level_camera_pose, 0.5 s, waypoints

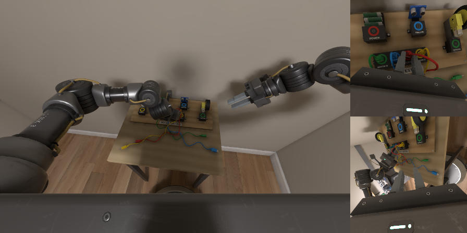R 245 404 359, -70 71 8, 70 71 -9, 25. L -6 564 429, 26 81 52, 89 0 -45, 17. Base. Head 0 54. Camera 1421, 0 81 59, 100 0 0
R561601340430571508570571491025 L499641357526581552589500455017 B500500500 E500500

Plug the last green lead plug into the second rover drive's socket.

R561601339430571508570571491025 L497635354526582552589500455017
